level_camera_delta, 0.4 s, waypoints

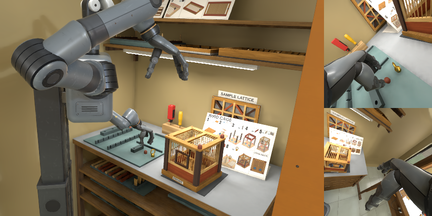R 20 146 876, 0 100 0, 98 0 21, 96, tips 17 -13 122, 29 106 123, 6 107 125, -18 107 121. L -60 673 1476, 2 100 2, -78 3 -63, 33, tips 17 -22 124, 26 -72 125, 6 -72 124, -13 -40 66. Camera 1588, 2 29 96, 100 -6 0

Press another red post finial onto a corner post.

R500500500500500500500t500500500i500500500m500500500r500500500 L499516501502500498501t500501500i500500500m500500500r500500500
